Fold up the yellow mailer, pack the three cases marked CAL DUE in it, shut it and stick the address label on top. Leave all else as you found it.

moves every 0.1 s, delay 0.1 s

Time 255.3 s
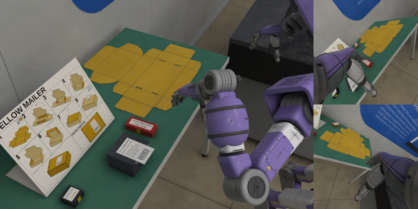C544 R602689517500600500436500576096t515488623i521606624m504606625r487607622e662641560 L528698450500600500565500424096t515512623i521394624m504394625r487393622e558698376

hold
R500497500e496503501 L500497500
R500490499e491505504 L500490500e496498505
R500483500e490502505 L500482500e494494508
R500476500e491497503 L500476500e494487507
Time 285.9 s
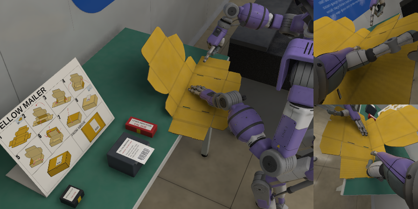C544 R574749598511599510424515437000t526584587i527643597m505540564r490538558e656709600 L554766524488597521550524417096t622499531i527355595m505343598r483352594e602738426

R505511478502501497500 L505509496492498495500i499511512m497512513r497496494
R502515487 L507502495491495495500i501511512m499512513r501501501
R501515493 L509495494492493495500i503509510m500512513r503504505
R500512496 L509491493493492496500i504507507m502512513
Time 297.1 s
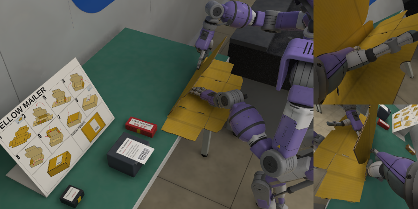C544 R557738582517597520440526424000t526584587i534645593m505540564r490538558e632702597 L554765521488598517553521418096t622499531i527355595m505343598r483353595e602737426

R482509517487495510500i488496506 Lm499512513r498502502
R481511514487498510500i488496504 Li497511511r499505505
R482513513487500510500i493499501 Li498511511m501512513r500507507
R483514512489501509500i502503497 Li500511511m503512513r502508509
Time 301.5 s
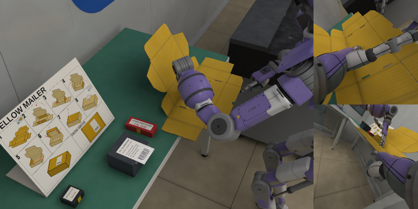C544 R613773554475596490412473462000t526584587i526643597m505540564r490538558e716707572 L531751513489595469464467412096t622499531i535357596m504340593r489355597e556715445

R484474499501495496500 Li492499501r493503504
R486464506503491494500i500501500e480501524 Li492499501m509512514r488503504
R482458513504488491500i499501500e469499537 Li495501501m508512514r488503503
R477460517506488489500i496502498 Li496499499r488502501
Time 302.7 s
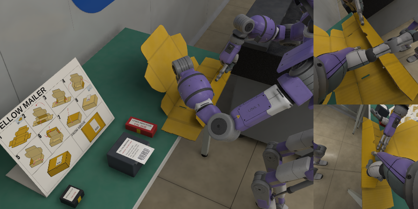C544 R583743561523596518424529442000t526584587i525647593m505540564r491538559e655717593 L531751513490594469465467412096t622499531i528354594m505339592r488349590e556715445

R498497502i502504494 Li499500500m509512514r494503505
R511492504501499498500i500504494e505491509 Li499501501r493501502
R522484506500496499500i498504494e515485516 Li499502502m508511514r493499498
R525477511500494500500i496500499e519477521 Li500503503r492499497
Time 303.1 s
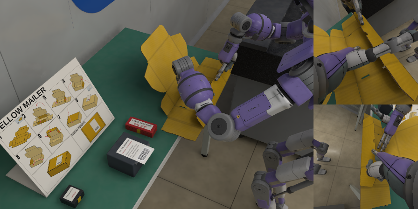C544 R585740562527594522426535442000t526584587i530651587m505540564r490538558e649715594 L531751513490594469465467412096t622499531i527354594m505339592r484351593e556715445

R525473517500495499500i494497505e521471523 Lm507511514r492498495
R518477518499496499500i494494508e516476517 Li500503503r495496494
R511484514499497499500i500497504 Li500503504r500496494
R506490508i502496504 Lr505498498
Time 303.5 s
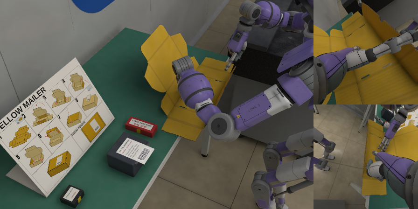C544 R594729568525594523431534437000t526584587i523646593m505540564r490538558e657705602 L531751513490594469464467413096t622499531i527356596m504339592r476350590e556715445

R502496503i503497503 Li500503504r506504506
Lm508511514r504506508
Ri501500501 Lr502505506
R500501501 Li500502502r501504504
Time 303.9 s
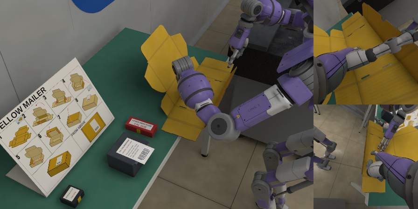C544 R595727569525594523431534436000t526584587i526643596m505540564r490538558e658703603 L531751513490594469464467413096t622499531i527357598m504339592r482353594e556715445

R497504507 Lm509512514r502505506
R493507516499500501500 Li500500499r502506507
R488512527497499503500 Lr502504506
R483516537496499504500 Li500499498m509512514r501504506
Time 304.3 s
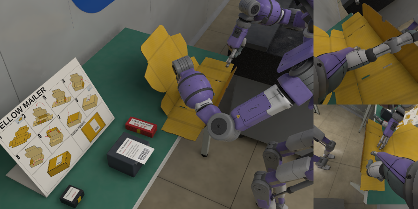C544 R593730574524594522431533436000t526584587i527644597m505540564r490538558e659703603 L531751513490595469464468412096t622499531i527357597m504340593r483355597e556715445

R480519543496499505500
R479520546496499505500 Li500499500r501504504
R479520546496499505500 Lr500499498
R478520546496499505500 Lm508512514r499496494
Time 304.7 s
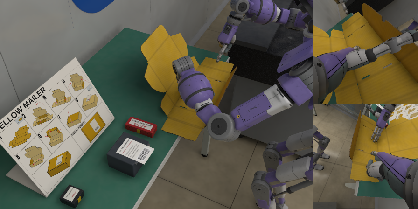C544 R584738592518597516430524433000t526584587i527644597m505540564r490538558e661703603 L531751513489595469464467412096t622499531i527356596m504340594r483355598e556715445

R474522544496499505500 Li500501501m508512514r499497495
R470523539497499505500 Lm508512514r499500499
R465523530498499504500 Li500500499r500502503
R461523520499499503500 Lr501503504
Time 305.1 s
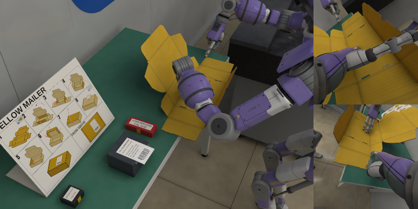C544 R572748610511599509430514430000t526584587i527644597m505540564r490538558e652705602 L531751513490594469464467413096t622499531i527356596m504340592r482353594e556715445

R463519505500498502500 Li500501500m509512514
R470512490500497502500 Li500501501r501504505
R480505481500497501500 Lr501506507
R491500477501496501500 Lr501505506
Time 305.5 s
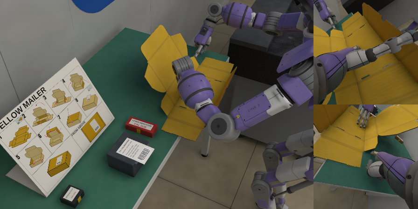C544 R558755610508599507432511428000t526584587i527644597m505540564r490538558e635705597 L531751513490595469464467413096t622499531i527357596m504340593r482354596e556715445

R508496479501497500500 Lr501505507
R521493482 Lm508512514
R526488479502502498500i501501497 Lr501506507
R524483472505505495500i502503495 Lr501505505
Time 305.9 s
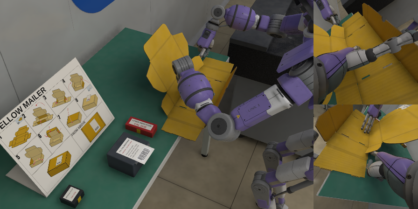C544 R563752602508599509433512426000t526584587i526644597m505540564r490538558e640708597 L531751514490595469464468412096t622499531i527357596m504340593r482355597e556715445

R516481466507508492500i503503495 Lr500501500
R509481461508510490500i503502498 Lr500499498
R500485459507512490500i503499501 Lr501500500
R492490459506514491500i502496506 Lr501502502
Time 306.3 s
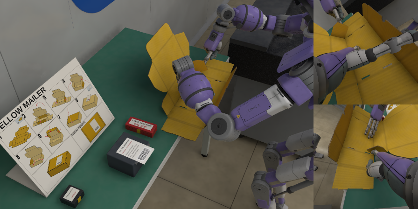C544 R570744586522596519427529438000t526584587i528645594m505540564r490538558e646708598 L531751513490595469464467413096t622499531i527357596m504340593r482354596e556715445

R485497463504515494500i501496506 Lm508512514r501504504
R480504469502514496500i498496506 Li500501502r501505505
R480509478501511497500i496498502 Li500500501r501505507
R482511487500507499500i495503496 Lr501504506
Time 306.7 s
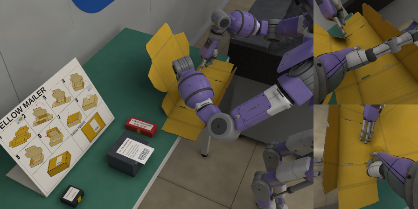C544 R564743571534592518418539457000t526584587i528640601m505540564r490538558e635711593 L531751513490595469464467413096t622499531i527357597m504340593r482355596e556715445

R493508495499500501500i496505494 Lm508511513r500505506
R507503499499493503500i498504494 Lr500504505
R517499499498487504500i501504494 Li500500499r499498497
R522497499497484504500i505503494 Li500499498r499495494
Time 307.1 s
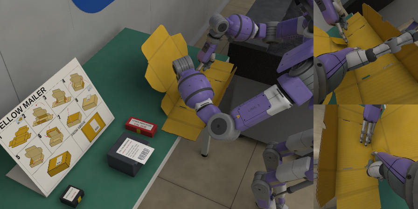C544 R563746569532593519419537454000t526584587i523644596m505540564r490538558e633712590 L531751514489595469464468413096t622499531i527357597m504341594r482356598e556715445

R522490500497486504500i508503496 Li500500499
R522481502497490503500i504499502 Lm508510512r499496494
R524471505498495502500i499497504 Li500501501r499496494
R528466507498498501500i497497504 Li500501503m508510513r499496494
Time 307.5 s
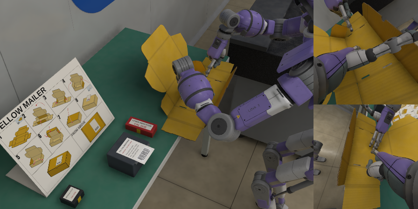C544 R573739569522595520427530438000t526584587i530646593m505540564r490538558e643711595 L531751513490594469464467413096t622499531i527356596m504340592r482352594e556715445

R536474509498499501500i498499502 Li499504506r500496494
R545486511498499501500 Lr500499499
R550496513 Li499505506m508511514r501503504
R551502513498499500500 Li500501500m508511514r501504506
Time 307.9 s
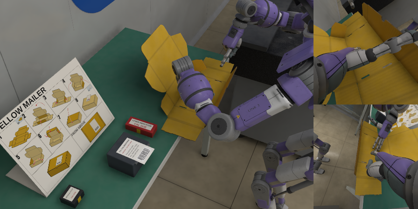C544 R590730573519596518428526436000t526584587i527644596m505540564r490538558e657706602 L531751513490594469464467413096t622499531i527357598m504339592r481349590e556715445

R548504512 Li500496494m508512514r501505506
R543505511499499500500
R531513509 Li501496494r500503503
R518525506 Li501496494r500505506
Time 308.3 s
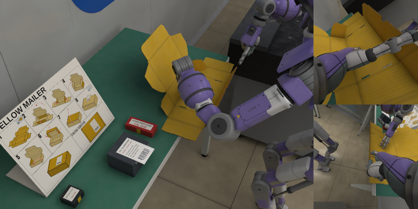C544 R610732578518597517429525434000t526584587i527644596m505540564r490538558e685691605 L531751513490595469464467413096t622499531i526356596m504340593r482353595e556715445

R507535504 Li501496494m509512514r500507508
R499539503 Li501496494r500508509
R489531505 Li501497495r500509509
R479517509501500499500 Li500498498r500509509
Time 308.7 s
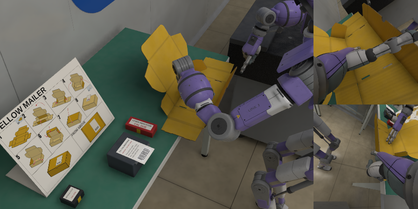C544 R612747579519597516429525434000t526584587i527644596m505540564r490538558e691690603 L531751514490595469464468413096t622499531i527354594m504341593r482355597e556715445

R472505511502500499500 Li500499499r500509509
R468498511502500499500 Li499500500m509510512
R466495508501499499500i499499501 Li500502503r500507507
R464493503501498499500
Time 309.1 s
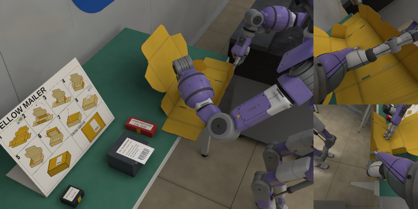C544 R600748584520596518430527434000t526584587i528644597m505540564r490538558e680703601 L531751514489595469464468413096t622499531i527353593m504341594r482356598e556715445

R465493494501497500500i497500500 Li500502502m510510512r501505506
R467494487500495500500i496501498 Li500501500r501505505
R471496480500492500500i496502497 Li500501501m510511513r501504505
R475498475500489500500i498504495 Lm510512514r500505505
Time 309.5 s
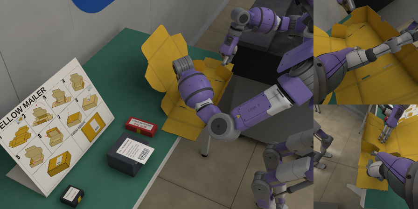C544 R585746580520596520435528430000t526584587i525642598m505540564r490538558e662709599 L531751514489595469464467413096t622499531i527356596m504340594r483355598e556715445

R482502473500487500500i501504495 Lr500505504
R489506472500486501500i505502498 Lm509512514r499502501
R496509475500487501500i507499502 Lr499502502
R501509481500490500500i508495506 Lm508512514
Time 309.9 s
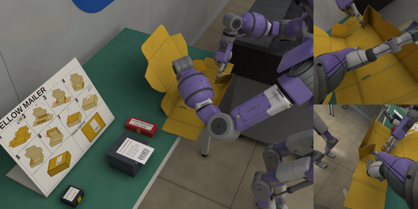C544 R578747569515596524450528418000t526584587i526645595m505540564r490538558e649713596 L531751513489595469464468413096t622499531i527356596m505340594r483355597e556715445

R497506491i506495506 Lm508512514r499502503
R489500503500501500500i502495505 Lr499503504
R487496512499505501500i496499502
R492496517498507502500i491502497 Lr499504505
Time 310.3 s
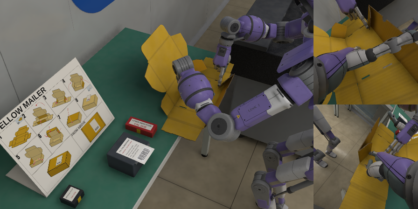C544 R576748567514596525453528416000t526584587i532639601m505540564r490538558e646714594 L531751513490595469464468412096t622499531i527356596m504340593r482355597e556715445

R505498523496509503500i489506493
R520500530493511505500i497505494 Lm508512514
R530501533491512507500i503504494 Lr499503502
R533503533491513508500i505503496 Lr499499498
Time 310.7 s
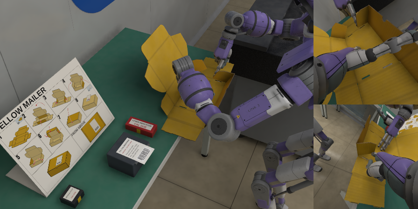C544 R580747577511598515440518422000t526584587i523644596m505540564r490538558e655712597 L531751513489595469464468413096t622499531i527356597m504340594r482355598e556715445

R534509528491514509500i503499501 Lr499498496
R534515520492513510500e561487494 Lm508512514r500499499
R536519515492513510500e559488487 Lm508512514r500501501
R536522511492513511500i500499501 Li499501501r501503504
